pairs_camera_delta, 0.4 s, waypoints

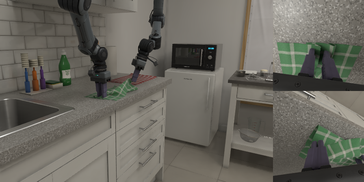R -15 -67 1318, -35 92 18, 12 23 -96, 2. L -178 18 1153, 3 96 29, -87 -12 47, 20. Base. Camera 1220, 1 -97 -24

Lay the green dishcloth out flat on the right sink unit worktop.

R: position x=+0 y=+0 z=+0 rotation rx=+0.0 ry=-0.1 rz=+0.0 grip=-2 | L: position x=+11 y=-24 z=-16 rotation rx=+1.0 ry=-7.8 rz=-1.8 grip=+20 | base forward=+0 left=+0 turn_left=+0.0
